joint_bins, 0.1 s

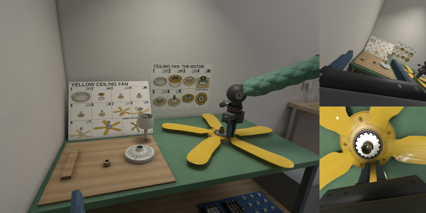R joints 76 82 -103 115 76 -67 -131, 564 -521 43, 0 0 -100, -22 -98 0, 17. L joints -23 -3 21 143 -110 47 -40, 508 284 212, 91 -41 8, -42 -89 20, 110. Torso joints 757. Base. Camera 277 292 416, 66 -69 -29, -72 -69 3

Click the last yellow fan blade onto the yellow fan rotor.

130 130 132 131 130 123 128 39 128 128 128 128 129 128 127 255 128 128 128 128
